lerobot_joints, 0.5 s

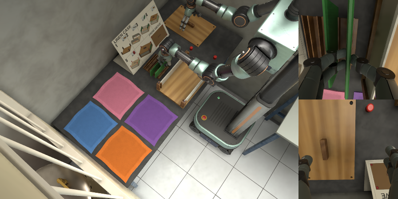R joints 34 -13 62 -11 -96 -84, 585 -124 963, 0 0 -100, 0 100 0, 126, tips 0 -75 146, 12 74 147, -12 74 147. L joints 19 -3 75 -3 -90 1, 539 215 901, 7 0 -100, -100 0 -7, 2, tips 0 10 145, 12 -9 146, -12 -9 146. Torso joints 889. Base. Camera 62 920 2368, 25 -28 -93, -79 -62 -2
{"right_j1.pos": 33.7, "right_j2.pos": -13.3, "right_j3.pos": 61.9, "right_j4.pos": -11.1, "right_j5.pos": -96.1, "right_j6.pos": -83.7, "right_grip.pos": 100, "right_thumb_x.pos": 0.0, "right_thumb_y.pos": -74.9, "right_thumb_z.pos": 145.6, "right_index_x.pos": 11.5, "right_index_y.pos": 73.6, "right_index_z.pos": 146.7, "right_middle_x.pos": -11.5, "right_middle_y.pos": 73.6, "right_middle_z.pos": 146.7, "left_j1.pos": 19.1, "left_j2.pos": -3.0, "left_j3.pos": 74.7, "left_j4.pos": -3.0, "left_j5.pos": -89.8, "left_j6.pos": 0.8, "left_grip.pos": 1, "left_thumb_x.pos": 0.0, "left_thumb_y.pos": 10.1, "left_thumb_z.pos": 144.7, "left_index_x.pos": 11.5, "left_index_y.pos": -8.9, "left_index_z.pos": 146.0, "left_middle_x.pos": -11.5, "left_middle_y.pos": -8.7, "left_middle_z.pos": 146.4, "t1.pos": 888.6, "forward.pos": 0.0, "left.pos": 0.0, "turn_left.pos": 0.0}

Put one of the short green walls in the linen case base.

{"right_j1.pos": 33.7, "right_j2.pos": -13.3, "right_j3.pos": 61.8, "right_j4.pos": -11.1, "right_j5.pos": -96.1, "right_j6.pos": -83.7, "right_grip.pos": 100, "right_thumb_x.pos": 0.0, "right_thumb_y.pos": -74.9, "right_thumb_z.pos": 145.6, "right_index_x.pos": 11.5, "right_index_y.pos": 73.6, "right_index_z.pos": 146.8, "right_middle_x.pos": -11.5, "right_middle_y.pos": 73.6, "right_middle_z.pos": 146.8, "left_j1.pos": 19.6, "left_j2.pos": -3.4, "left_j3.pos": 82.9, "left_j4.pos": -3.3, "left_j5.pos": -98.6, "left_j6.pos": 0.4, "left_grip.pos": 0, "left_thumb_x.pos": 0.0, "left_thumb_y.pos": -14.2, "left_thumb_z.pos": 130.6, "left_index_x.pos": 11.5, "left_index_y.pos": 10.1, "left_index_z.pos": 136.9, "left_middle_x.pos": -11.5, "left_middle_y.pos": 10.2, "left_middle_z.pos": 136.7, "t1.pos": 888.7, "forward.pos": 0.0, "left.pos": 0.0, "turn_left.pos": 0.0}
